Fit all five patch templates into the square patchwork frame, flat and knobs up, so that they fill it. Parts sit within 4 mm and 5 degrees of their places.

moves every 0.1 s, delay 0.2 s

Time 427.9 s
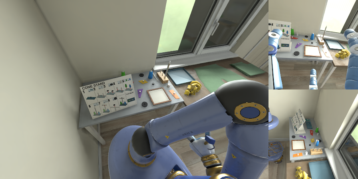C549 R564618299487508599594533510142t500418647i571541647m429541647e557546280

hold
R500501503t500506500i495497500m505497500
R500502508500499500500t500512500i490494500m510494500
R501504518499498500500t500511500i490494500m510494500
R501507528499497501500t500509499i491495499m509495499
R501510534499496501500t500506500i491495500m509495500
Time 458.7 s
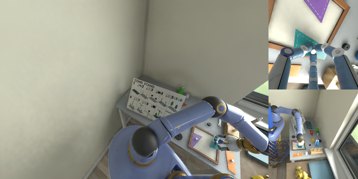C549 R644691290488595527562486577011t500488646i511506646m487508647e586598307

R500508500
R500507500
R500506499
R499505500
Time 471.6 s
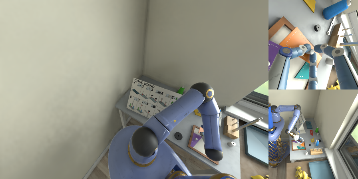C549 R635688304555562555583462460011t500485646i509505644m486507647e576591322

R500502500
hold
hold
R499500502499500498500t500503499m504496497
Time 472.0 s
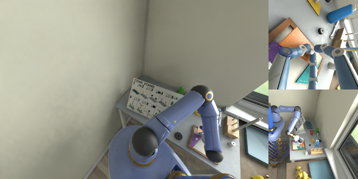C549 R634691305552562558585462464011t500485646i509505644m486507647e578595322

R497500505498500496500
R496501506497499495500
R497501506497499495500
R498507504498500497500
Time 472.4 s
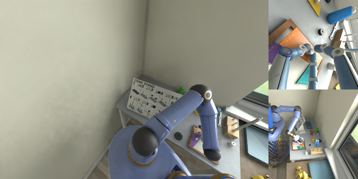C549 R634691307554561557584458465011t500485646i509505644m487507646e577595323

R498512502
R499511501
R499507500
R500503500
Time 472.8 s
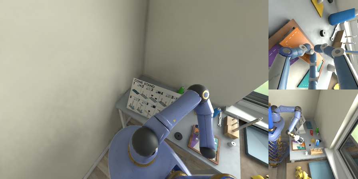C549 R633694308556561556583454467011t500485646i509505644m487507646e576597325

R500503500
R500504500
R500504500
R500503500
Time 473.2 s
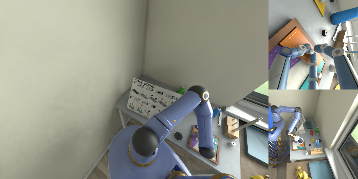C549 R633696308556561556583454467011t500485646i509505644m487507646e577599325

R500503500
R499502501
R499501502
hold
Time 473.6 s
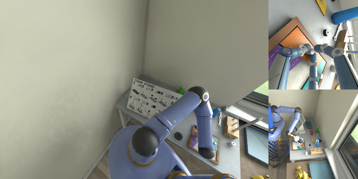C549 R633697308556561556582454467011t500485646i509505644m488508646e577600325

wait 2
Rt500502499m502497499
Rt500501500m501499500
Rt500499500m499500500
Rt500499500i501501500m499501500
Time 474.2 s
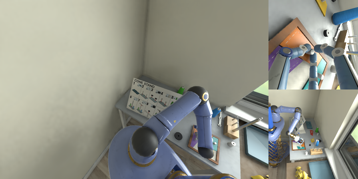C549 R633698309556561556583454467011t500485646i509505644m487508646e577600325

Rt500498500i502501500m498501499
Rt500497500i503502500
Rt500497500i504502501m497501500
Rt500497500i504502501
Ri504503501
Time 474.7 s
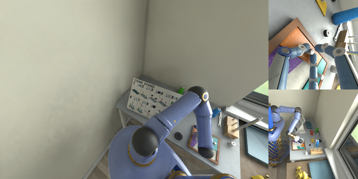C549 R633698309556561556583454467017t500482646i511506644m485509646e577600325

Ri504503501
Rt500499500i503502501
Ri502501501
hold
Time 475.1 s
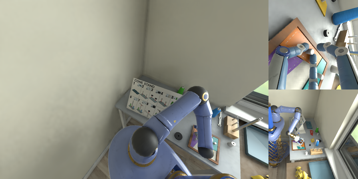C549 R633698309556561556583454467023t500480646i516510646m483510647e577600325

hold
R499496499
R497491499
R493481501500497500500e494488503
R490473506500493500500e491483505
R490474520500488500500e489483506
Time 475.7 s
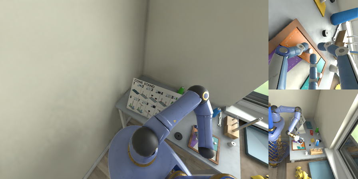C549 R632695308556561556583454467024t500479646i517510646m483510647e577598325

R491479533501483501500e488484508
R492485537501481501500e489491509
R492489536500481501500
R493492534500482501500
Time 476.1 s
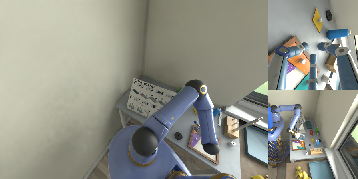C549 R628685318544561566588455483024t500479646i517510646m483510647e572591328

R493493533501482501500
R494494532501481501500
R494495531500481501500e496504506
R494495531500482501500e496506507
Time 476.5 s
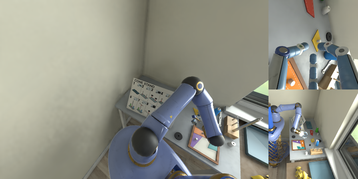C549 R624682333524562575590456507024t500479646i517510646m483510647e569589331

R493496532500482501500
R494497531500481501500
R494497531500481501500
R494497531500482501500
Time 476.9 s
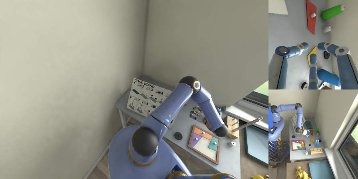C549 R621680346502563578585458531024t500479646i517510646m483510647e567591334

R493498532500482501500
R493499533500482501500
R493500534500482500500
R492501536500482500500
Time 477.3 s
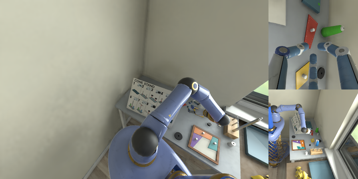C549 R618680360480563575574460554024t500479646i517510646m483510647e567595335

R492502537500482500500
R492506539500483500500
R492510538500484500500
R494512528500489500500
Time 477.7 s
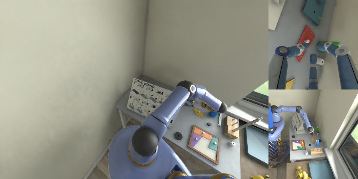C549 R614681375460564566557461572024t500479646i517510646m483510647e568601337

R497512515501494500500
R499507505501498500500
hold
hold
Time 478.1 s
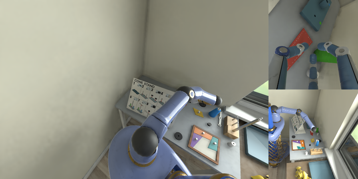C549 R612686385450564559546462580024t500479646i517510646m483510647e570612336

hold
R500500500500500500500
R498500501 B499499501
R497500502 B497499501
R496500503 B495499500
